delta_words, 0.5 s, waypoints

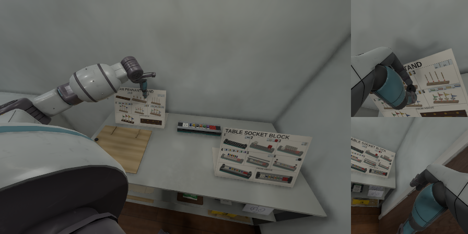R 466 143 -284, 0 100 0, 56 0 83, 119, tips 21 -14 152, 30 130 154, 6 130 154. L -209 447 687, -1 100 1, 17 1 -99, 8, tips 21 -37 153, 24 -75 155, 9 -55 79. Base. Head 34 44. Camera 731, 0 70 72, 100 0 0

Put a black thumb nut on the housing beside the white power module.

R right 0 tipaway 0t500500500i500500500m500500500 L right 78 up 32 away 10 cw 6 close 8t501490498i501510497m500500500 B500500500
